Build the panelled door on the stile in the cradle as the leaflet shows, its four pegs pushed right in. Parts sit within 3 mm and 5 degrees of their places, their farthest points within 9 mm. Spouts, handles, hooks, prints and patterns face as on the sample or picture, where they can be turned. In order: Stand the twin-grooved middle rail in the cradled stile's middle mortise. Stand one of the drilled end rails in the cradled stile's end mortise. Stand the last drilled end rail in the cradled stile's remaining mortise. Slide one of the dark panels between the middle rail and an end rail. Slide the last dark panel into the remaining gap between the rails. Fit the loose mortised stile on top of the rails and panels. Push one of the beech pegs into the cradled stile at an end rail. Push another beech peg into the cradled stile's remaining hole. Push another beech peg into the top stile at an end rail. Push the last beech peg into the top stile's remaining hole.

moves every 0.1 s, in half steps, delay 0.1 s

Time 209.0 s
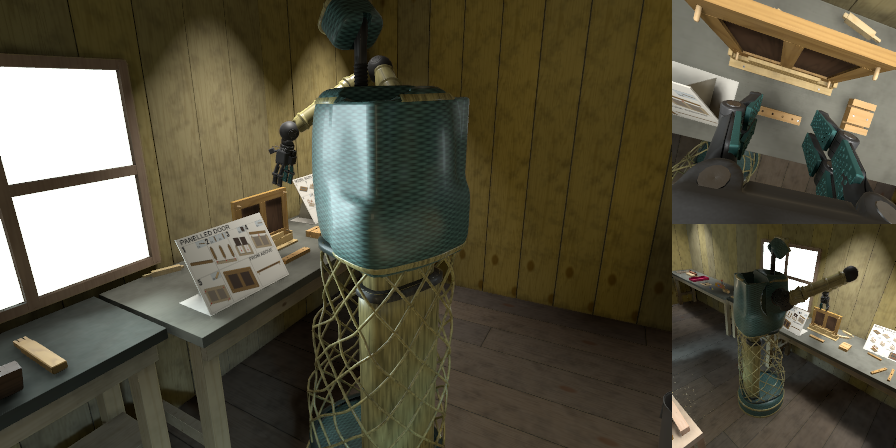C517 R438591719478597514555500583060e552475733

hold
hold
hold
hold
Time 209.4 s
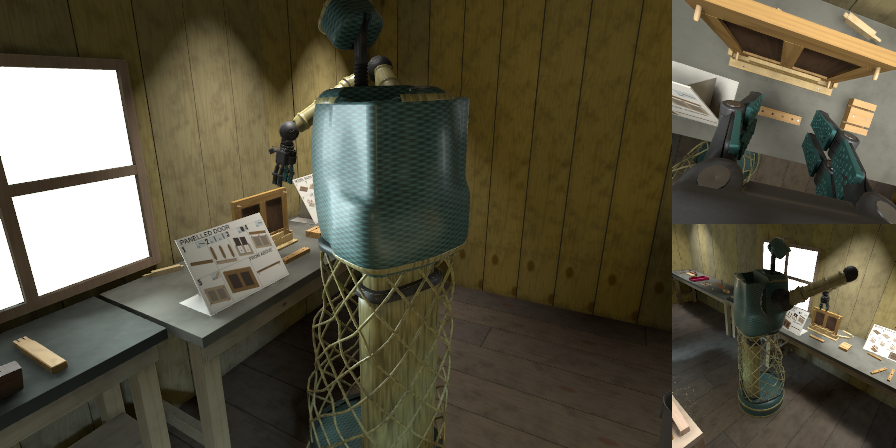C517 R438591719478597514555500583060e552475733

hold
hold
hold
hold
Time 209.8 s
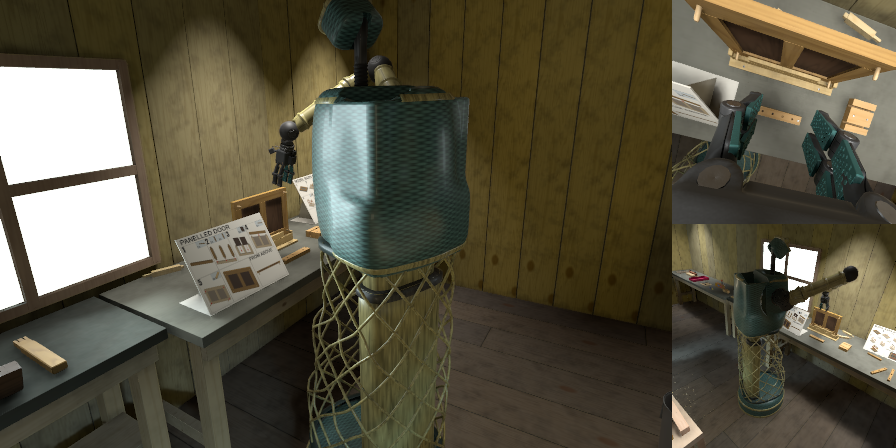C517 R438591719478597514555500583060e552475733

done
